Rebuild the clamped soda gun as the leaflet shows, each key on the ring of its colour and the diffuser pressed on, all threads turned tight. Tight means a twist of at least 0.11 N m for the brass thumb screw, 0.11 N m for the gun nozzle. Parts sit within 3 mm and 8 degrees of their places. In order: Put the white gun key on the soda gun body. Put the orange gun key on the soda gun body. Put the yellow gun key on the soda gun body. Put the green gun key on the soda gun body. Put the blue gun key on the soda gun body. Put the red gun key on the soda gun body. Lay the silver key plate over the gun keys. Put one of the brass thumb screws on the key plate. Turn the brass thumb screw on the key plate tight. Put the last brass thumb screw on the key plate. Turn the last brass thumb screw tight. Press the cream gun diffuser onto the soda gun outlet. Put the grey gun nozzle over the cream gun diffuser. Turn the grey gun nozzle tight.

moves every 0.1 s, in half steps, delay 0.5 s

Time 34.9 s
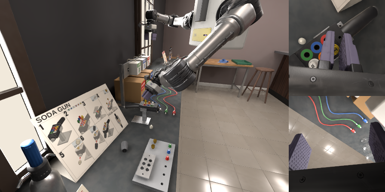C525 R513514560496600496443501582094e573474619 L502596442438571465451500587012e536539380

hold
L500500500
hold
hold
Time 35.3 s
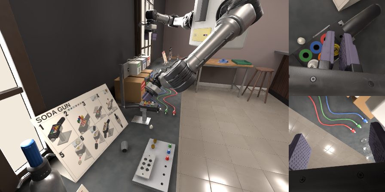C525 R513514560496600496443501582094e573474619 L502598442438570465450500587012e537540381

hold
hold
L500484500
L502468494500500500507
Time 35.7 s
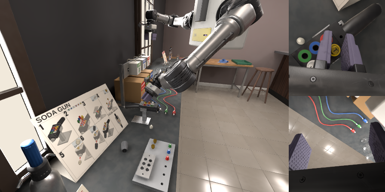C525 R513514560496600496443501582094e573474619 L502599442438570465451500587019e537540381

L514462468502502498500
L530468438
L540488416500502498500e526472418
L544508410502504496500
L544524410
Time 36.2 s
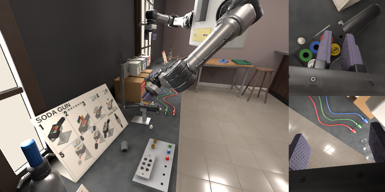C525 R513514560496600496443501582094e573474619 L502597442438571465451500587019e537540380

L544536410
L542540414500502498500
L542540412
L544540412500502498500
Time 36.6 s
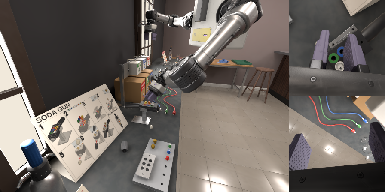C525 R513514560496600496443501582094e573474619 L509592428439572467452500588026e540535367

L544540412502502498500
L542540412502500498500e552474452
L542544416500502498500e546476460
L534556428500502498500
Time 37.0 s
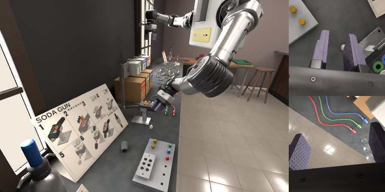C525 R513514560496600496443501582094e573474619 L518599408440573469454500589026e551531351

L530566442502502498500
L518556466502502498500
L508540482
L502520496
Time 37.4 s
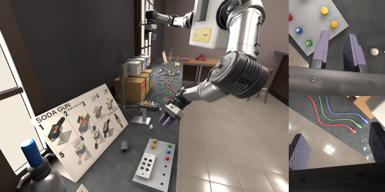C525 R513514560496600496443501582094e573474619 L527608388440574470455500589026e564526338

L500506500
hold
hold
hold
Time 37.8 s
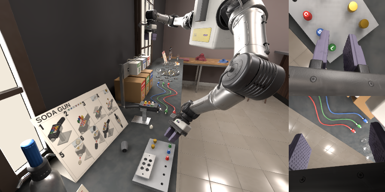C525 R513514560496600496443501582094e573474619 L533621377441575471456500590026e571526335

hold
L500512500
L500522502
L500526502
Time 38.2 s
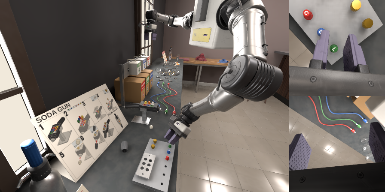C525 R513514560496600496443501582094e573474619 L533623377441575471456500590026e571528336

L500524500500498500500
L502516500
hold
hold
L498500498500500500482
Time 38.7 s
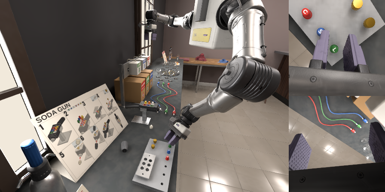C525 R513514560496600496443501582094e573474619 L533625377441575471456500590026e570529337

hold
L500500500
hold
hold
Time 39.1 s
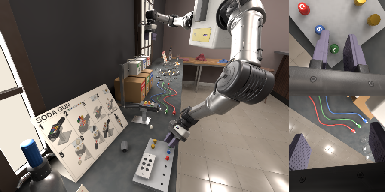C525 R513514560496600496443501582094e573474619 L533629378441575471455500589026e570531339

hold
hold
hold
L500484500
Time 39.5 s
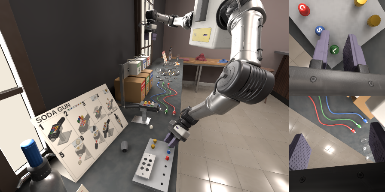C525 R513514560496600496443501582094e573474619 L533629377441575471455500589021e570531339

L500464502e496478486
L494440510
L488422524
L482424546
L474432566500498500500
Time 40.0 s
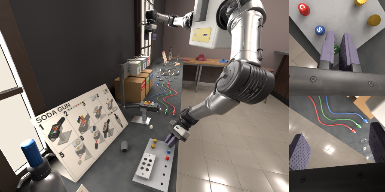C525 R513514560496600496443501582094e573474619 L533629377441575471455500589012e570531339

L468436578
L468438578498498500500e448508534
L468440578498496500500e440508540
L468442580
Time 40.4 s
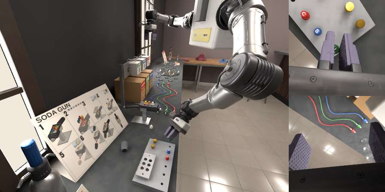C525 R513514560496600496443501582094e573474619 L532616380441575471455500589012e570525335

L468450584500498500500
L466460586500498500500
L462476592500498500500
L464490592500498500500
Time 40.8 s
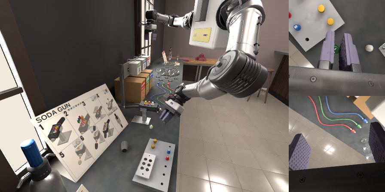C525 R513514560496600496443501582094e573474619 L526602396442575470454500589012e561526340

L470506580
L476520562
L486528534500498500500
L496528514
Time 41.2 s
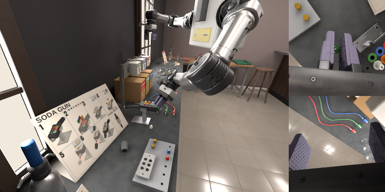C525 R513514560496600496443501582094e573474619 L519590414442575468452500588012e549529351

L500520502
hold
hold
hold
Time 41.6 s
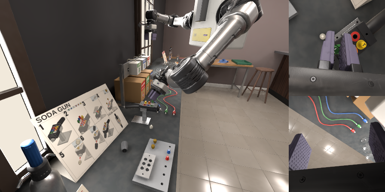C525 R513514560496600496443501582094e573474619 L512591431443575467451501587012e541536367

hold
L500502500
L500506500
L500510500502502500500
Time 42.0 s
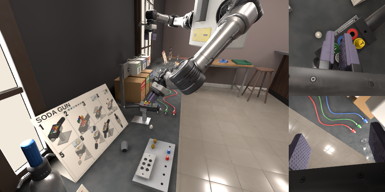C525 R513514560496600496443501582094e573474619 L511595433443575467450501587012e541538370

L500512500
L500512498
L500512500
L500510500500500500510
L502506500500500500507
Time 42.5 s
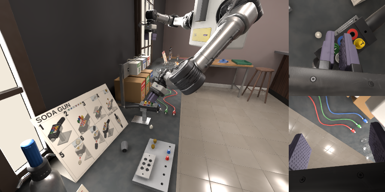C525 R513514560496600496443501582094e573474619 L511596433443575467450501587012e541538370

hold
L500500500
hold
hold
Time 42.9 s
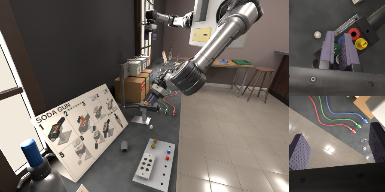C525 R513514560496600496443501582094e573474619 L511599433443576468451500587012e542539370

hold
hold
L500484500
L502470494500500500507e490484490
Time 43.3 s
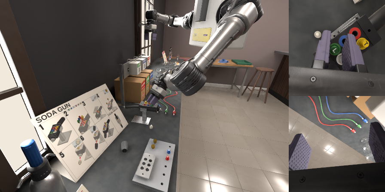C525 R513514560496600496443501582094e573474619 L511599433443576468451500587022e542539370

L508464468
L516466440
L524484416498502502500
L526504408
L526522408500502500500
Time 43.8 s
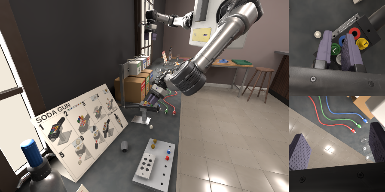C525 R513514560496600496443501582094e573474619 L511598433443576468451500587019e542539370

L526534408500502500500
L526540408500502500500
L526542410500502500500e552472448
L526540412e548472454
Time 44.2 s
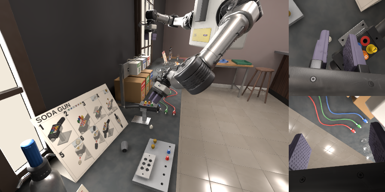C525 R513514560496600496443501582094e573475619 L514592421442575468452500588026e545532358

L526540412500502500500e550476458
L528542412500502500500e550480464
L526546412498502502500e544482472
L520556426
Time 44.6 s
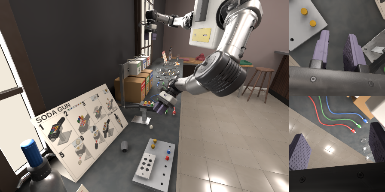C525 R513514560496600496443501582094e573475619 L520598401441575469453500588026e557527343

L516566444500502500500
L510554468
L506536486
L500520496
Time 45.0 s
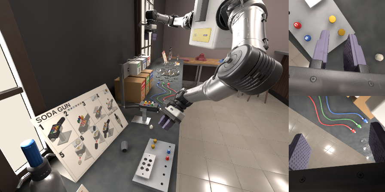C525 R513514560496600496443501582094e573474619 L526607381441575470454500589026e568521333

hold
hold
L500498500
L500500500
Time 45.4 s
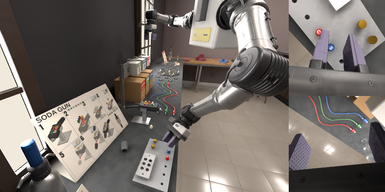C525 R513514560496600496443501582094e573474619 L529620368440574470456500590026e573523332

L500510500
L502522500
L502526500
L500524500
L500516500
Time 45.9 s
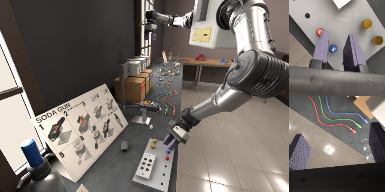C525 R513514560496600496443501582094e573474619 L530623368440574471456500590026e573524333

hold
hold
L500500500500500500482
hold
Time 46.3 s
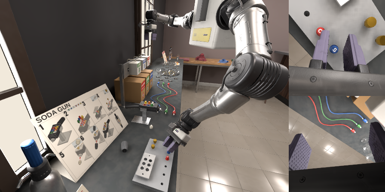C525 R513514560496600496443501582094e573474619 L530626368440574470455500590026e572526335

hold
hold
hold
hold
hold
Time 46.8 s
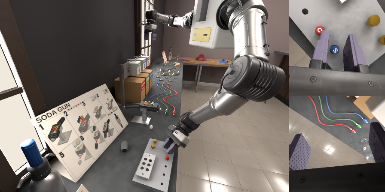C525 R513514560496600496443501582094e573474619 L530628368440574471456500590026e572528336

hold
L500484500
L500466502
L494442510
